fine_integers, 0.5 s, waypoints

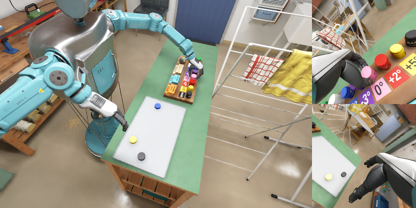R 368 -330 308, 0 0 -100, 100 0 0, 96, tips 15 -12 123, 21 106 124, 4 106 125. L 620 330 67, 0 -1 -100, -100 0 0, 35, tips 14 -20 124, 24 -70 125, 5 -69 125. Base. Camera 602 -576 797, -17 60 -78, 95 32 4
36841,-33035,30768,-22217,-22211,17,9600,1504,-1202,12307,2120,10563,12425,405,10632,12533,61963,32979,6710,22122,-22160,106,3514,1389,-1952,12421,2427,-7038,12545,539,-6895,12493,0,0,0

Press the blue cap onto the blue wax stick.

36854,-33037,30765,-22218,-22209,13,9600,1500,-1198,12308,2123,10560,12426,403,10630,12534,61967,32939,6748,22121,-22154,100,4472,1480,-1588,12421,2428,-7762,12550,639,-7705,12491,1,-1,0
